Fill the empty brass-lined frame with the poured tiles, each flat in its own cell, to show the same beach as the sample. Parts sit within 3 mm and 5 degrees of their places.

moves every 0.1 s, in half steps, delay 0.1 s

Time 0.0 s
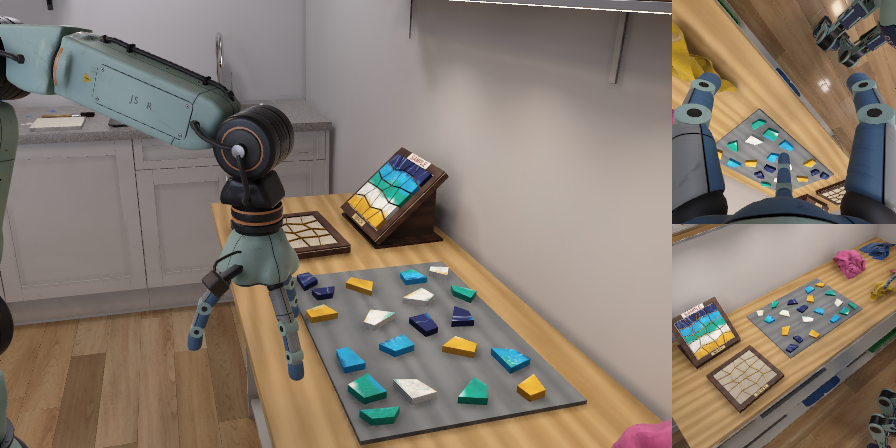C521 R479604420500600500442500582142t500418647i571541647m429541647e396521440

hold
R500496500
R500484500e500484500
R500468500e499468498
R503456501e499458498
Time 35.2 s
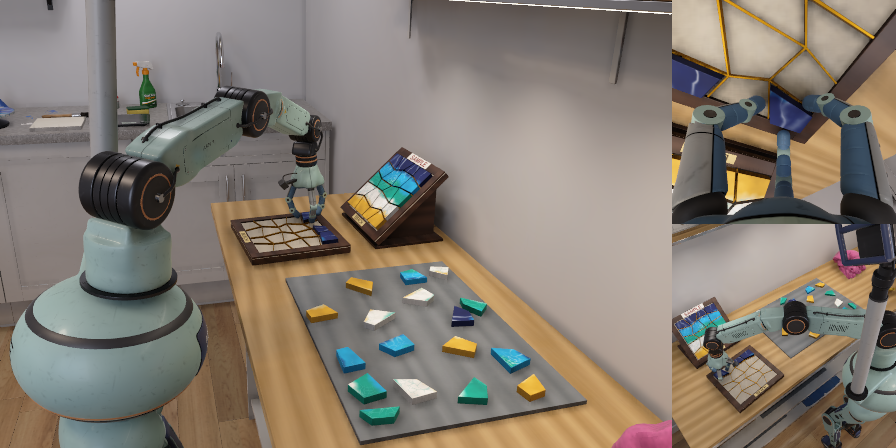C521 R483654668504600504472497596049t500467646i529516646m471516647e450565589

R505464487
R514466472500502500500t500499500i501501500m499501500
R525472454
R534482434498502501500
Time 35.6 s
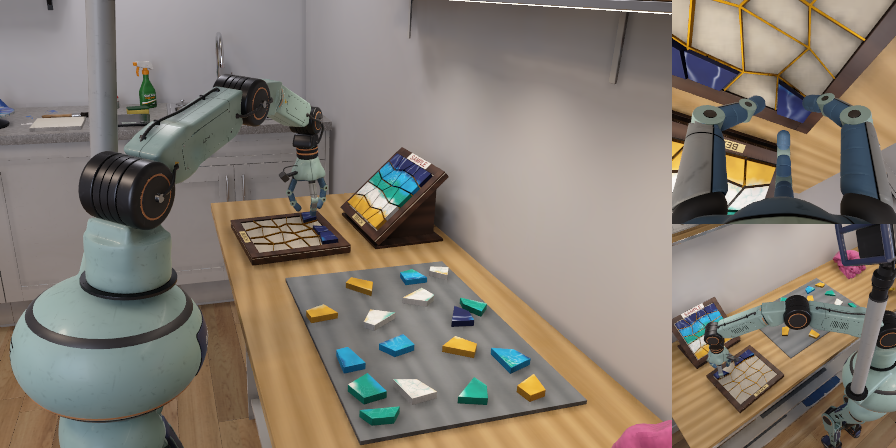C521 R485647665504600504473497596050t500467646i529516647m471516647e451557586

R541490416499504503500
R546496407499506503500
R548498403498504501500
R548500403498504501500
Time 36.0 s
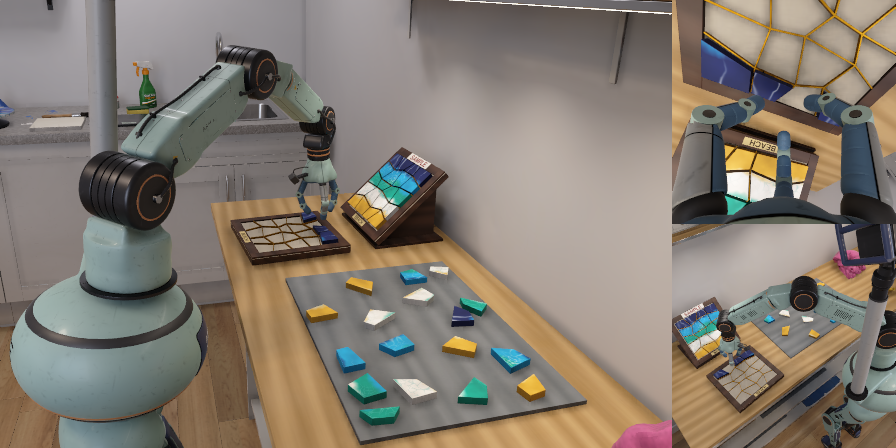C521 R493644648503600504476497597052t500466646i530517647m470517647e456541576

R548500403498504501500
R548500403496504502500
R550500403496504502500
R548500403498504501500
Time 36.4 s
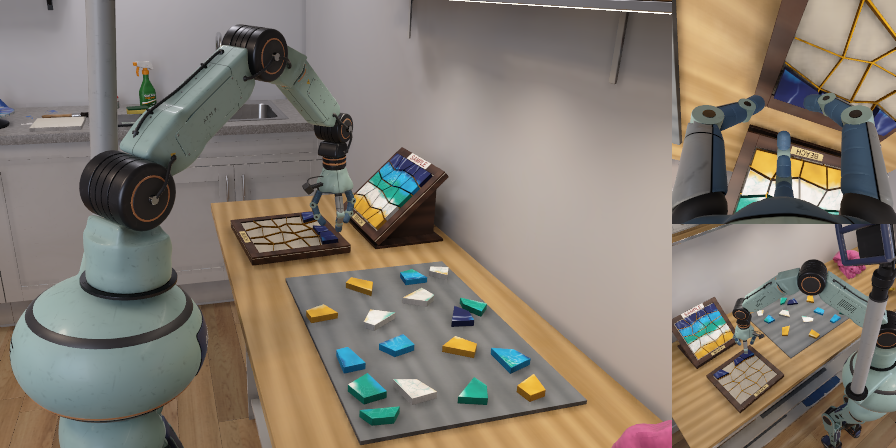C521 R503644626503600503478497598052t500466646i530517647m470517647e462531565

R548500403498506501500
R548500403
R548500403498504501500
R548500403498504501500
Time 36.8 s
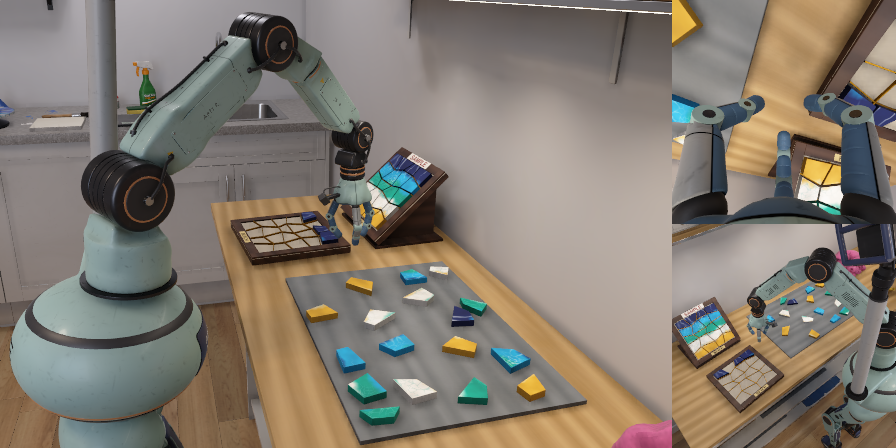C521 R514644605502600503482498598052t500466646i530517647m470517647e467525554

R550500403498504501500
R548500403498506501500
R547500404
R547500404498504501500
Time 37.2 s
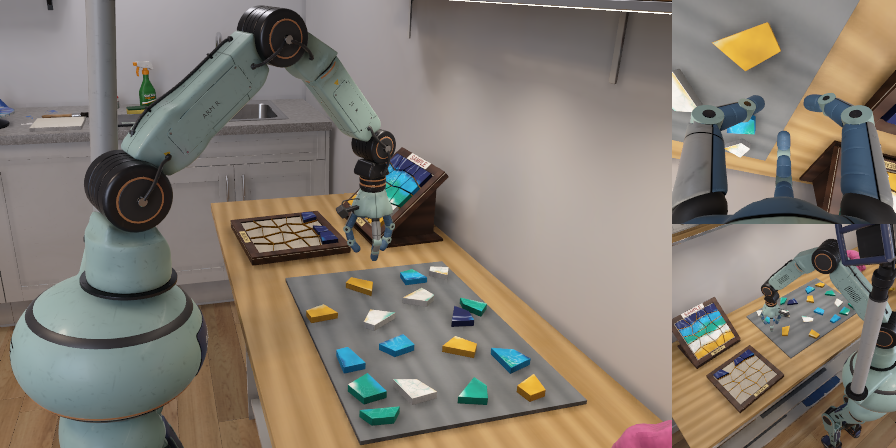C521 R524644583501600503485498599052t500466646i530517647m470517647e472522544

R549500405496504502500
R549500405496504500500
R548500403497504499500
R548500403498506501500
